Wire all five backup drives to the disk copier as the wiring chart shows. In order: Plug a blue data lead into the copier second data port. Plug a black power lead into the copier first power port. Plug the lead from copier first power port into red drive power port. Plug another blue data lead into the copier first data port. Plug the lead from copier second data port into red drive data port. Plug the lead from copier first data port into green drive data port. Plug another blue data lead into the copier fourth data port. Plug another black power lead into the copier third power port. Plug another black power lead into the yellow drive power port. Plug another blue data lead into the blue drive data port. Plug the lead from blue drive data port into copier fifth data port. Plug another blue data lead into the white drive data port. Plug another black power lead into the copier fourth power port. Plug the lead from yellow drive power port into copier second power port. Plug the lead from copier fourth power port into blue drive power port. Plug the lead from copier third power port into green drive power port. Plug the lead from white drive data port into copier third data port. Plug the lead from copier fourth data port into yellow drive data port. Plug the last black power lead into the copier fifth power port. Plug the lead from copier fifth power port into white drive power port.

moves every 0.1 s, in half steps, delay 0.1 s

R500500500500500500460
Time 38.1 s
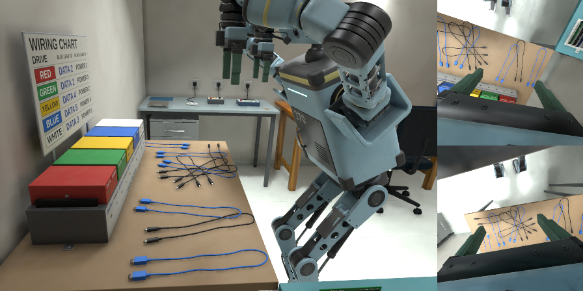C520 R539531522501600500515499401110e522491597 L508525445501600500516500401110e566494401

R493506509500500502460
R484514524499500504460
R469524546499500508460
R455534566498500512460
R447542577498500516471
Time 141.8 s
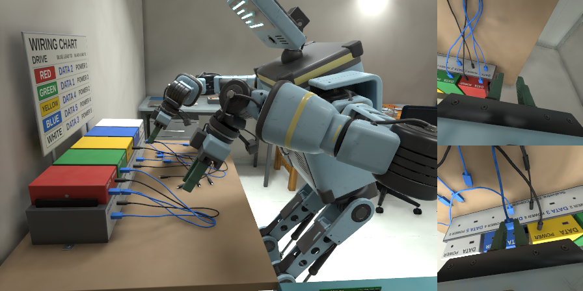C520 R437593509451587496507500400016e487546585 L485576390452588494510499400028e575539351

R480502498
hold
R500500500
hold
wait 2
R496502498
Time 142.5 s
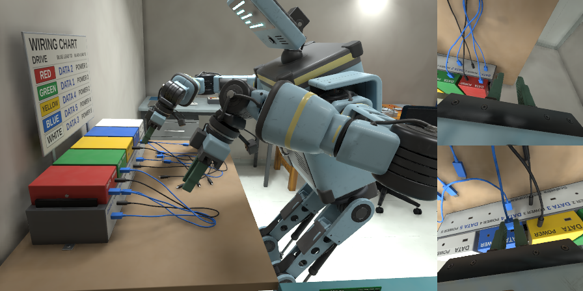C520 R432593508450587495509500400016e487545584 L485576390452588494510499400028e575539351

R492502497
R488502499
R488500499
R490500497
R490500499
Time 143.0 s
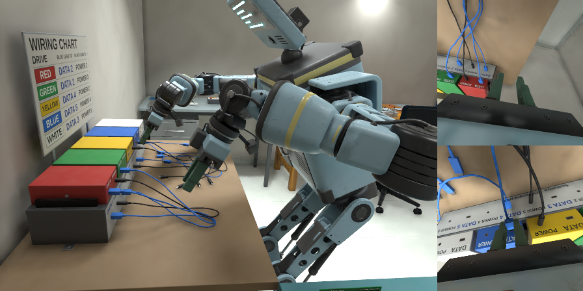C520 R430593508450587495509500400016e486546583 L485576390452588494510499400028e575539351

R488502499
R486502499
R482502498
R480502498
R478502498
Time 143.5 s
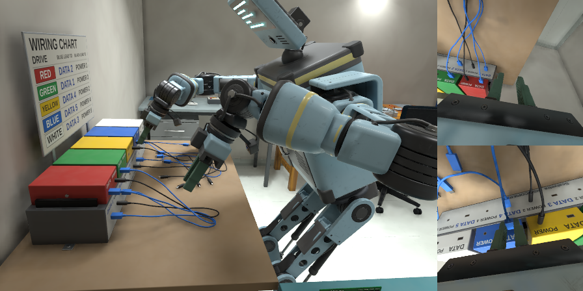C520 R428593507451587495509500400016e486546581 L486576390452587494510499400028e575539351

R476502498
R476502498
R474502497
R472502497
R494504499500500500500
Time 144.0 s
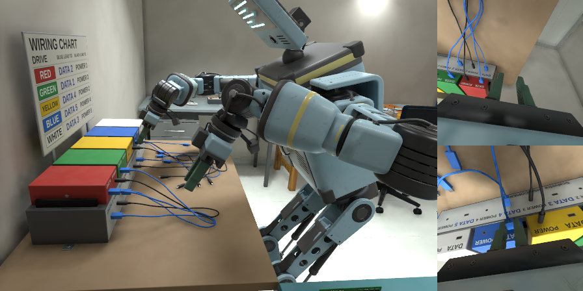C520 R427593507452588496509500400016e486546580 L486575390452587494510499400028e575539351

R494504499500500502500
hold
hold
hold
hold
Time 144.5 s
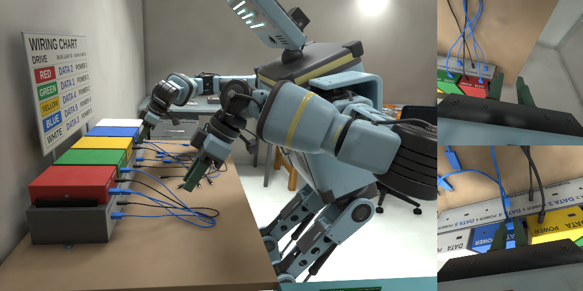C520 R427593507452588496509500400016e486546580 L486576390452588494510499400028e575539351

R492502499498500504500
R496502500
R500502500
R500502500500500502500
hold
hold
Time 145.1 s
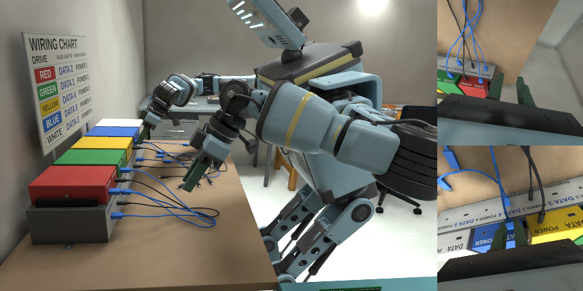C520 R427593507450587495509500400016e486546581 L485576390452588494510499400028e575539351

R500502500500500500512
hold
hold
hold
R508490501
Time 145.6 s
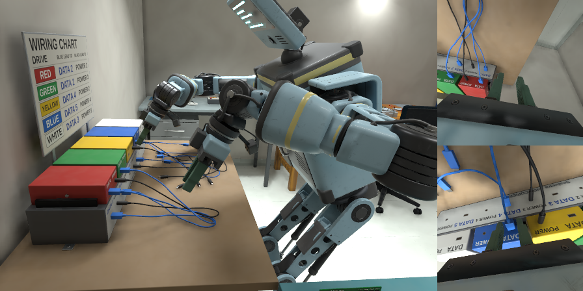C520 R427594507450587495509500400028e486546581 L485576390452588494510499400028e575539351

R522476502
R543474514500504500500
R567490535500510500500
R581510550500516500500e519502554
R585526559500520498500e521506552
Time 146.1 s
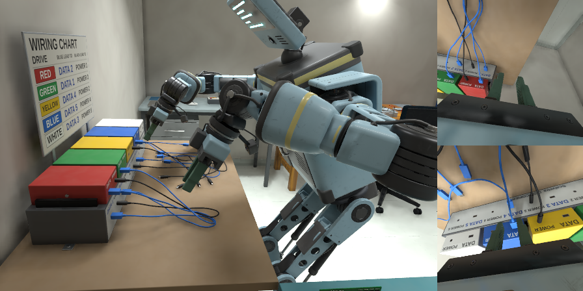C520 R436589511450586497506500400028e488545587 L485576390452588494510499400028e575539351

R584532561502522498500
R583534559502522498500
R571530549500518498500
R553522537500514498500
R530514523500508500500
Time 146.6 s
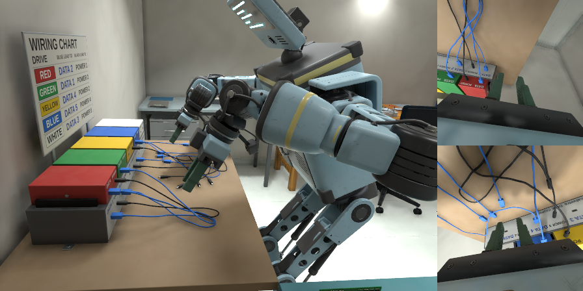C520 R456596525450587506489500401028e494549600 L485576390452588494510499400028e575539351

R513506509
hold
hold
hold
hold
R492514501
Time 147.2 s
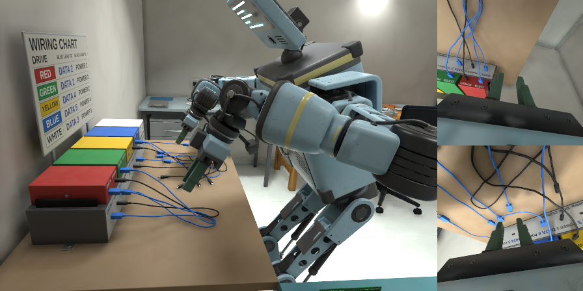C520 R462599529451587508484500401028e495550602 L485576390452588494510499400028e575539351

R484528502e500504496
R474544503
R467552505
R465558507500500498500
R465556505
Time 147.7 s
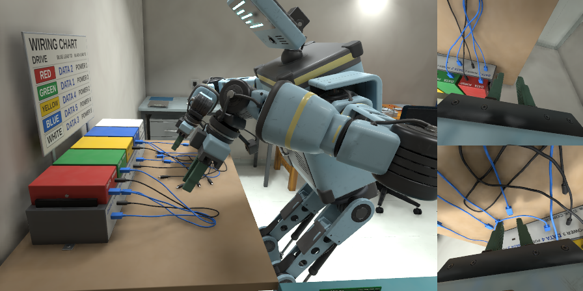C520 R457607530451587508484500401028e496553602 L485576390452588494510499400028e575539351

R474546503
R484530502
R492514501
hold
hold
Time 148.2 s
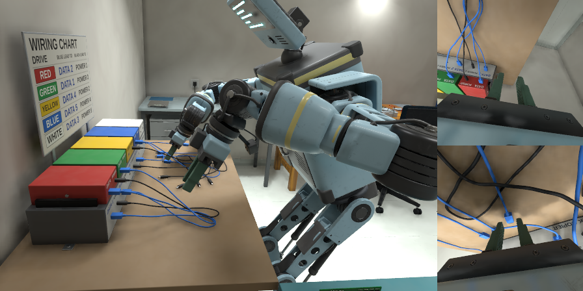C520 R451618531452587508484501401028e496558601 L485576390452588494510499400028e575539351

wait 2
R498506502
R498514504
R498520504
R496518502e498502496
R496514500
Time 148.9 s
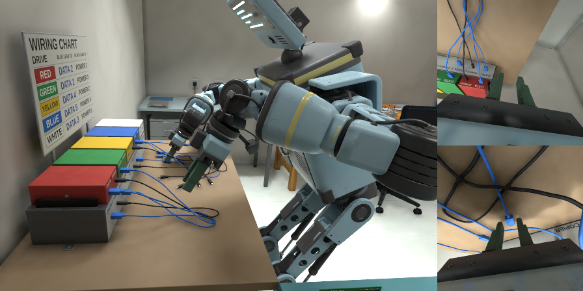C520 R451620531452587508484501401028e497560601 L485576390452588494510499400028e575539351

R498508498500500502500
R500504500
hold
R500500500500502500472
hold
